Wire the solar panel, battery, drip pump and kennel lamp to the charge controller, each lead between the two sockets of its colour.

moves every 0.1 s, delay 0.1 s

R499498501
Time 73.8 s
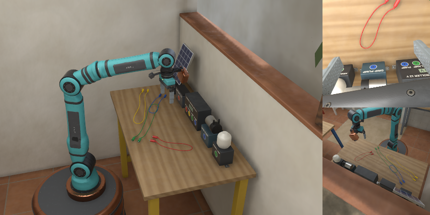C531 R506725658500600500461500592110

R496500505500500499500
R492503511501500498500
R484509523501500496500
R476514536502500494500
R470520547503500493500
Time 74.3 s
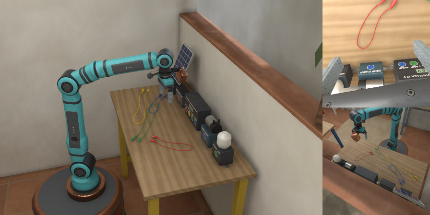C531 R502728664503600501461500592110

R466523553504500492500
R465524555504500492500
R464524556504500491500
R464524557504500491500
R464525557504500491500
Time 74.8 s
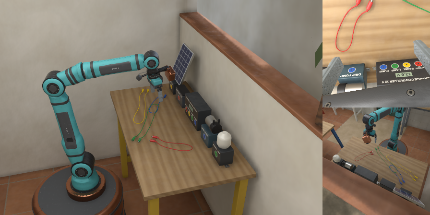C531 R489738686515599505461501592110

R464525557505500491500
R464525556505500491500
R464524556505500491500
R464524556505500491500
R465524556504500491500
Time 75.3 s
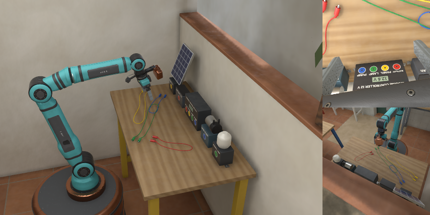C531 R476747706525596510461501592110

R466523555504499492500
R470520548504499493500
R476515538504499494500
R483509524503500496500
R491504513
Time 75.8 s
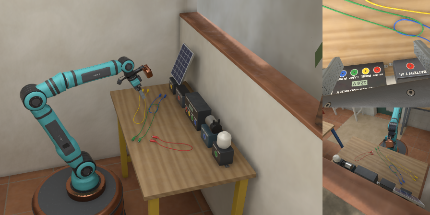C531 R464756726536592515461501592110

hold
hold
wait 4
R498497500
hold
hold
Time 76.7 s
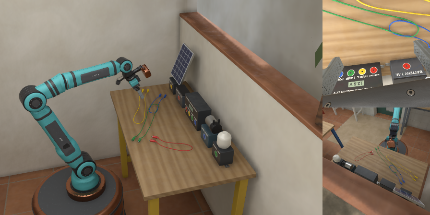C531 R463757727536592515461500592110

hold
R500499500500499500460
R503502506500497499460
R508507514501495498460
R516514528502490496460
R523520539503486494469
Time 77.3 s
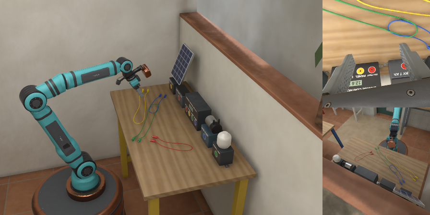C531 R464758730537592517458500591051

R528525549504482493500
R531527553505481493500
R532528556506480493500
R532528556506479493500
R532528557507479493500
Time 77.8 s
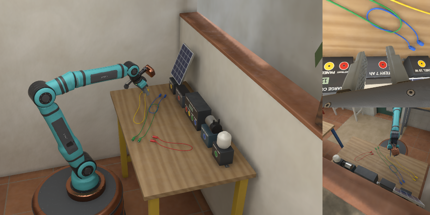C531 R476768750538587531437500578031

R532528556507479493500
R532528557508479493500
R531528556508479494500
R531528556509479495500
R531528556509480495500
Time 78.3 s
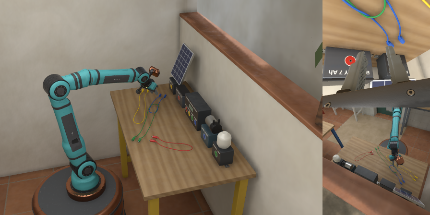C531 R488780772534580549417500556031

R530527555509480495500
R528525552509481496500
R523520543507484497500
R518515532506488498500
R510507519
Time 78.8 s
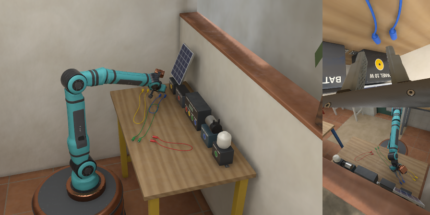C531 R500791793523573565406500533031

hold
hold
hold
hold
R501503505500499500500
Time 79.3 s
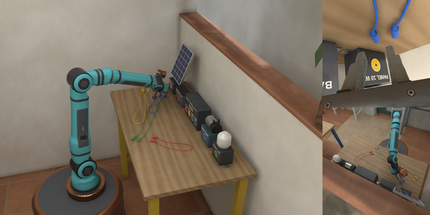C531 R501793796521571568404500529031

R503508510500498500500
R506517519500497500500
R508523524500497500500
R507525520
R504522513
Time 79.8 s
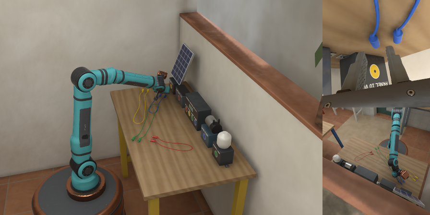C531 R503799803519571568404500526031

R501514506501499500500
hold
hold
R500498499500500500469
hold
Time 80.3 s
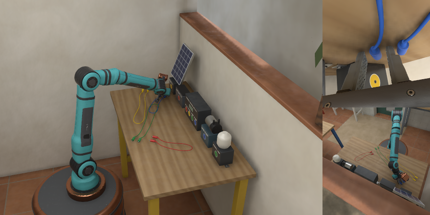C531 R504804805518571569403500525031

hold
R499498499
hold
hold
R500489499
R500479496
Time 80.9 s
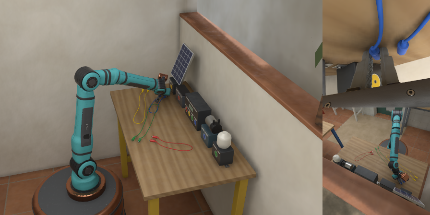C531 R504803805518571568403500525014

R503464488500502500500
R507455476500505500500
R513457460500508500500
R517465447500511500500
R520474437500513499500
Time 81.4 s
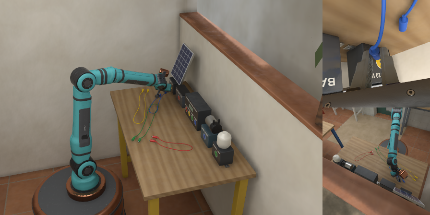C531 R507790797521571567405500531014

R522481433500514499500
R522484431500514499500
R522486430500514500500
R522486430500515500500
R523487429499515500500
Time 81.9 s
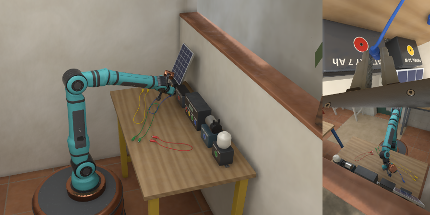C531 R517783768535570562413499549014

R523488429499515500500
R523491429499515500500
R522492429499515500500
R522494428499515500500
R522496428499515500500
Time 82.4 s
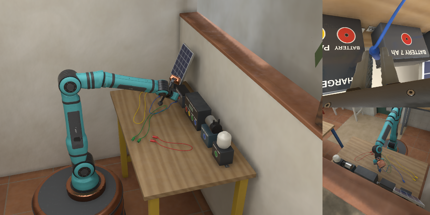C531 R526779740546571554425499566014

R522497428500515499500
R522499428500515499500
R522500428499515500500
R522502428499515500500
R522504429499515500500
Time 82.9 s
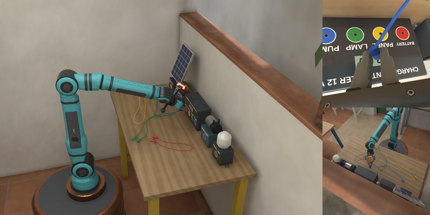C531 R535779711556571543439499580014

R522505429499515499500
R522506428499515500500
R522507428499515500500
R522508428499515500500
R521508430499515500500
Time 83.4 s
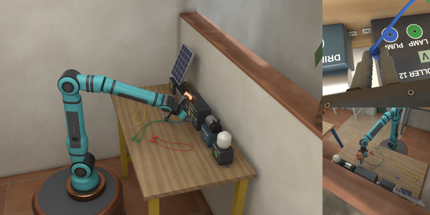C531 R544782683564571531457499590014

R520507434500514500500
R516505445500512500500
R512504458499509499500
R507501475
hold
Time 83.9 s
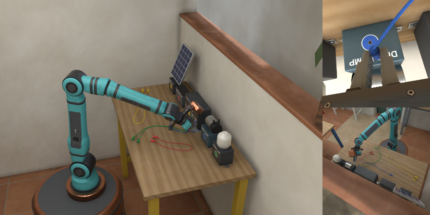C531 R551785662568571521471500596014

R500499496500501500500
hold
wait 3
R499498501
R499498502
hold
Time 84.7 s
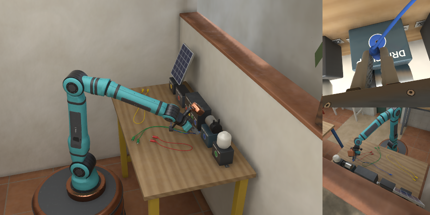C531 R551785661568571520471500596014

hold
hold
hold
R501505501
R504513502
R509523503
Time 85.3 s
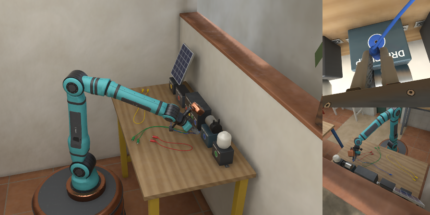C531 R551786661568571521471500596014

R513527504499501500500
R515521505
R515512505
R514504505
R513499505
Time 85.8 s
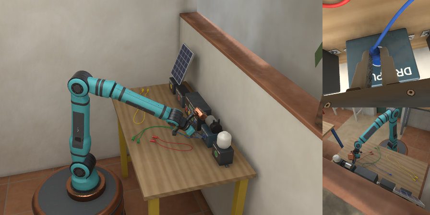C531 R557794663568571519472500596014

R513498505
R513498505
R512498504
hold
hold
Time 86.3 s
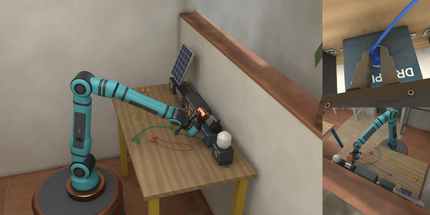C531 R559794664566572519472500596014

hold
hold
hold
R505498502
R502498501
R499498500
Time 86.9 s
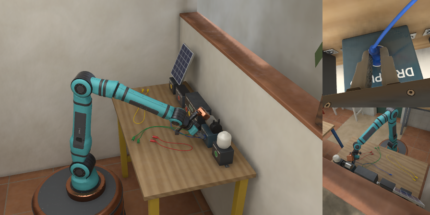C531 R560794664566572519472500596014

R498498500
hold
hold
hold
R498498500500500499518
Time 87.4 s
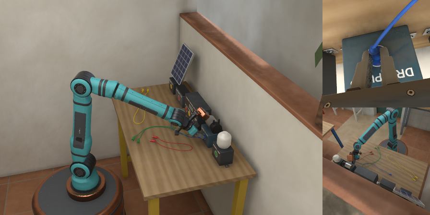C531 R560794664568571519472500596014

hold
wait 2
R499498501
hold
hold
R495490500
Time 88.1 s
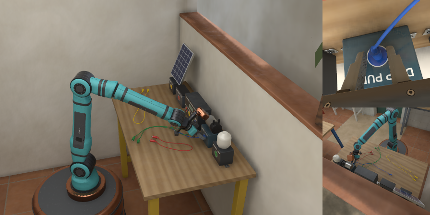C531 R559795664568571519472500596032

R489481501501499500500
R479469508501495500500
R471461518501490500500
R467464532500484500500
R467471543500479500500
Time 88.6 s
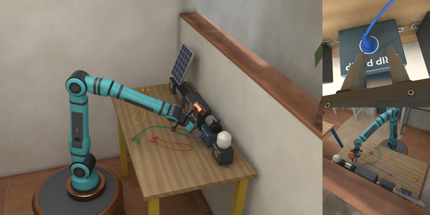C531 R553786667567571524466500594032

R468479551500476500500
R469483554500475500500
R468484555500474500500
R468486555500474500500
R468488555501474500500
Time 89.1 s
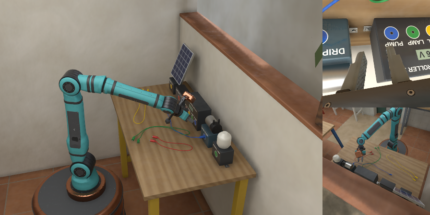C531 R539777689554571545435501576032

R468490554501474500500
R468492554501474500500
R468494554501474500500
R467497554501475501500
R467499554500475501500
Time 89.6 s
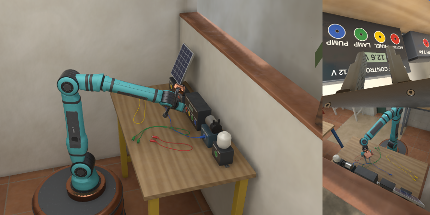C531 R528775708538570560415501552032

R467502553500474501500
R467504553500474500500
R467507552501474500500
R467508552501474500500
R467510552501474501500
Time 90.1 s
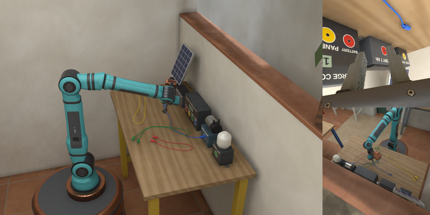C531 R514777731512571570401501517032

R467510551500474501500
R467511550500475501500
R469510547500477500500
R474508539501481500500
R480506529501485500500
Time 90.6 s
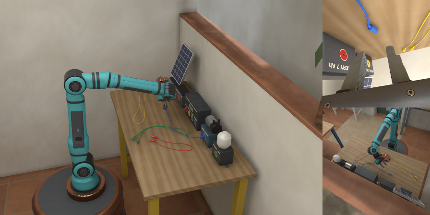C531 R502781750489571570401500484032

R488503517
R493501509500495501500
hold
hold
hold
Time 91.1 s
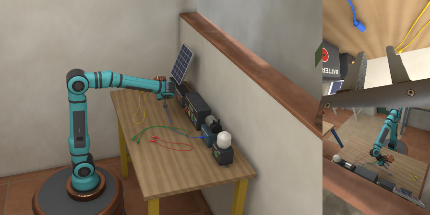C531 R499782754483571569403500476032

hold
hold
hold
R500498498
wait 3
R499499500
hold
hold
R501504505497499499500
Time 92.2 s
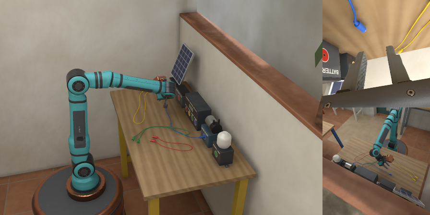C531 R499783754483571569403500476032

R503511512494499497500
R506522523489498496500
R508531531485497495500
R508537532484497495500
R508540528485497496500
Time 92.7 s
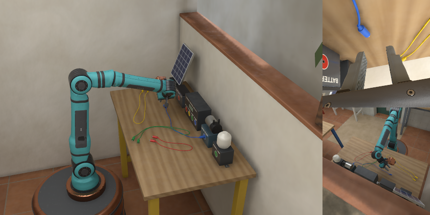C531 R501790761484579559403500474032

R505535518490498497500
R503528510
R500517504
hold
hold
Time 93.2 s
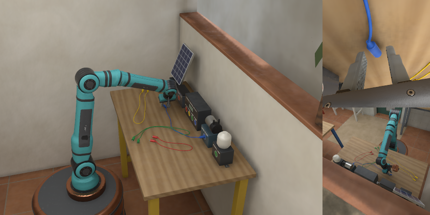C531 R503802768486586550404500472032

R500499499500500500469
hold
hold
hold
hold
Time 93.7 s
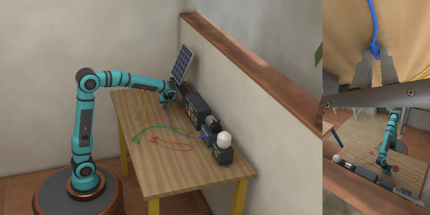C531 R503803768485586549404500472013

hold
R499489499
R500479498500501500500
R503462492501506500500
R507452484502511500500
R512456475503517500500
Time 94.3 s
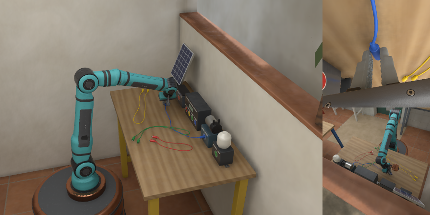C531 R504794766488585551403500476013

R515466469503521500500
R518477465504524500500
R520482464504525500500
R520485462504526499500
R520487462504526499500
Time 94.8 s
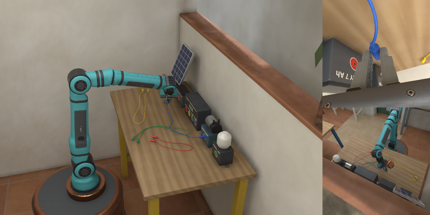C531 R512784753504582556400500508013

R519488462504526499500
R520489461503526499500
R520491461503526498500
R520493461503525498500
R520496461503525497500
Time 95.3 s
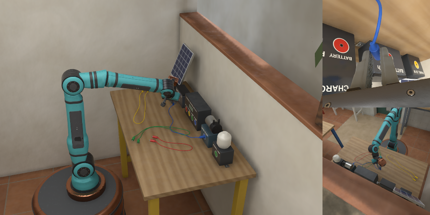C531 R520781737526579555409500542013

R520497461503526497500
R520499460503526497500
R519501460503526497500
R519502459503526497500
R519504459502526497500
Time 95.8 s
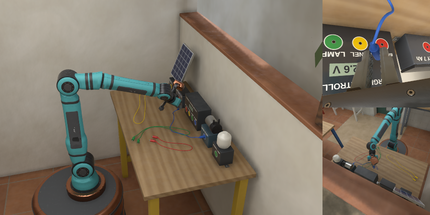C531 R528781721546576546430499571013

R519505459502526496500
R519506459501526496500
R519506459501525496500
R518506461501524496500
R515504467501520497500
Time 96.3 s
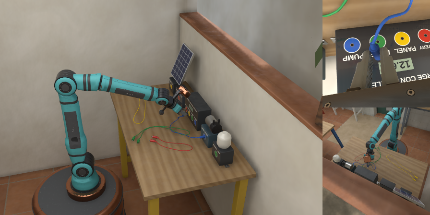C531 R536783705563572529459499591013

R510503476500515497500
R506501485500509498500
R502500493
hold
hold
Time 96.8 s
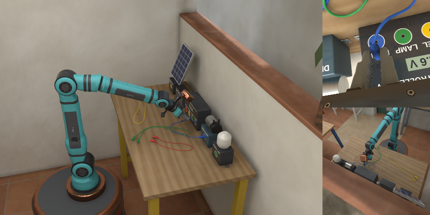C531 R539785698568570521472500596013

hold
R500503500499501503500
R501507500498501506500
R503513500496502510500
R504517501496502513500
R504518501495502514500
